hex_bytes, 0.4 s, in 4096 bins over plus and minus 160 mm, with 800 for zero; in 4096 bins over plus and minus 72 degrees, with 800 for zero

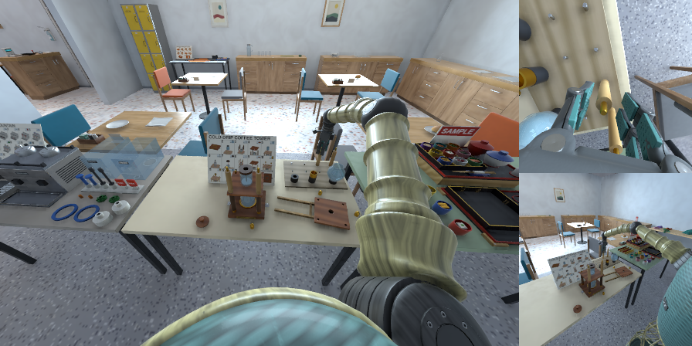R 406 634 955, 0 100 0, 55 0 83, 50. Base. Head -27 41. Camera 771, 0 66 75, 100 1 0

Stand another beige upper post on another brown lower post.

8068029388008008008E9800800800800800
